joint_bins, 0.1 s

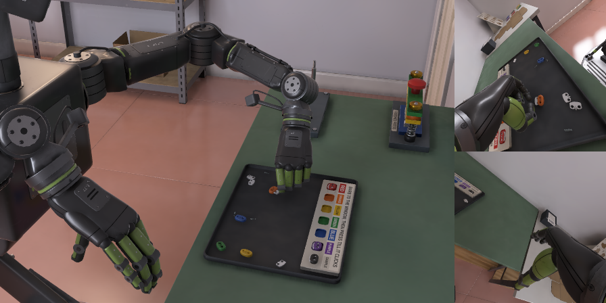R joints 114 72 -74 127 -92 95 -125, 384 -273 211, 0 0 -100, 100 0 0, 96, tips 15 -12 123, 21 106 124, 4 106 125, -13 107 122, -28 104 102. L joints 93 60 -98 87 126 -64 -64, 491 260 13, 1 -3 -100, -16 99 -3, 0, tips 17 -37 106, 18 -57 108, 6 -43 73, -10 -40 64, -22 -39 58. Torso joints 247. Base. Camera 745 -843 789, -28 81 -52, 94 33 0

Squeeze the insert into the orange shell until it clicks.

128 128 128 128 128 128 128 255 128 128 128 128 128 128 128 128 128 128 128 128 128 128 128 130 133 126 137 121 138 146 42 128 128 128 128 128 128 128 128 128 128 128 128 128 128 128 128 128 128 128
